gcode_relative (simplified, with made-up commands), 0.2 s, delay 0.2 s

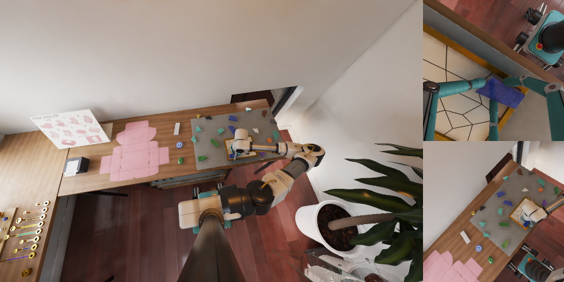R 345 -263 906, -9 -2 -100, -3 100 -2, 34, tips 0 -21 198, 20 13 199, -21 12 200. Base. Camera 35 -20 1970, 40 -6 -92, -17 -99 0

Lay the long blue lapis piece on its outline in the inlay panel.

G91 G1 X0.3 Y-0.6 Z-5.2 A0.0 B0.2 C-0.3 S18.8
